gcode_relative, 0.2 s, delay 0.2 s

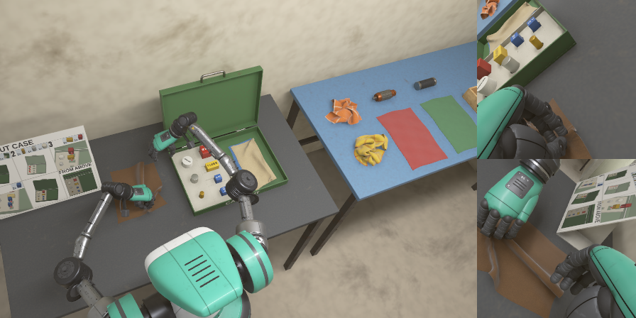R 634 -191 150, 0 0 -100, 20 98 1, 47, tips 15 16 124, 21 78 125, 4 77 126, -12 78 122, -28 80 109. L 517 -43 36, 0 0 -100, 17 99 0, 0, tips 16 -45 121, 21 -58 125, 5 -55 124, -12 -53 121, -28 -55 109. Base. Camera -244 205 1637, 40 -37 -83, -53 -84 12

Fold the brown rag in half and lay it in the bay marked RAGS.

T1 G91 G1 X0.0 Y0.0 Z0.0 A0.0 B0.0 C0.0 S46.4
T2 G91 G1 X-14.5 Y2.7 Z-0.5
T2 M100 (thumb) 0.6 -1.5 0.4
